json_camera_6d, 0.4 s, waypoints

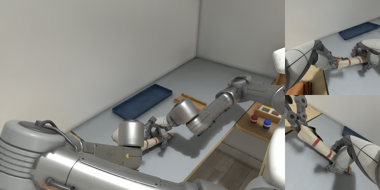R 61 205 1029, -5 89 46, -69 -36 62, 52, tips 13 17 134, 26 85 136, 7 85 135, -11 44 71. L -35 193 914, 31 63 71, 70 36 -62, 0, tips 17 -41 136, 26 -54 136, 7 -54 135, -11 -46 60. Base. Camera 747, -5 -84 -54
{"right": {"position": [0.061, 0.205, 1.029], "rotation": [-0.719, 0.283, -0.635, -0.693, -0.362, 0.624], "gripper": 0.052, "thumb": [0.013, 0.017, 0.134], "index": [0.026, 0.085, 0.136], "middle": [0.007, 0.085, 0.135], "ring": [-0.011, 0.044, 0.071]}, "left": {"position": [-0.035, 0.193, 0.914], "rotation": [0.646, -0.688, 0.331, 0.699, 0.358, -0.619], "gripper": 0.000, "thumb": [0.017, -0.041, 0.136], "index": [0.026, -0.054, 0.136], "middle": [0.007, -0.054, 0.135], "ring": [-0.011, -0.046, 0.060]}, "base": [0.000, 0.000, 0.000]}

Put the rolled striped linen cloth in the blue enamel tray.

{"right": {"position": [0.060, 0.205, 1.029], "rotation": [-0.719, 0.283, -0.634, -0.693, -0.362, 0.624], "gripper": 0.022, "thumb": [0.016, 0.032, 0.135], "index": [0.026, 0.067, 0.136], "middle": [0.007, 0.068, 0.135], "ring": [-0.011, 0.044, 0.071]}, "left": {"position": [-0.035, 0.193, 0.914], "rotation": [0.646, -0.688, 0.331, 0.699, 0.358, -0.620], "gripper": 0.000, "thumb": [0.019, -0.066, 0.127], "index": [0.023, -0.043, 0.131], "middle": [0.006, -0.046, 0.130], "ring": [-0.011, -0.045, 0.061]}, "base": [0.000, 0.000, 0.000]}
